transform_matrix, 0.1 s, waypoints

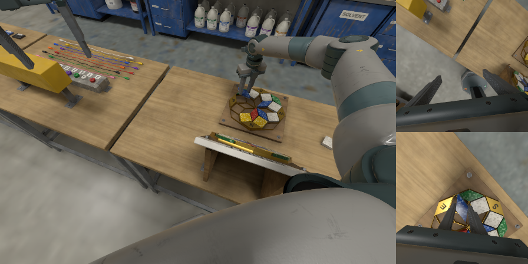R 681 -504 74, 1 1 -100, -9 -100 -1, 36. L 617 169 472, 0 0 -100, 0 -100 0, 128. Base. Head -20 57. Camera 116 -32 735, 51 -18 -84, -34 -94 0
right matrix: 0.996 -0.091 0.005 0.681 -0.091 -0.996 0.006 -0.504 0.005 -0.006 -1.000 0.074; gripper: 0.036
left matrix: 1.000 -0.001 0.002 0.617 -0.001 -1.000 0.004 0.169 0.002 -0.004 -1.000 0.472; gripper: 0.128
base: 0.000 0.000 0.000
head: -0.350 0.994

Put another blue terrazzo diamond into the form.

right matrix: 0.996 -0.086 0.001 0.684 -0.086 -0.996 0.003 -0.500 0.000 -0.003 -1.000 0.074; gripper: 0.026
left matrix: 1.000 0.000 -0.002 0.622 0.000 -1.000 0.000 0.174 -0.002 0.000 -1.000 0.469
base: 0.027 0.039 -0.076
head: -0.348 0.993
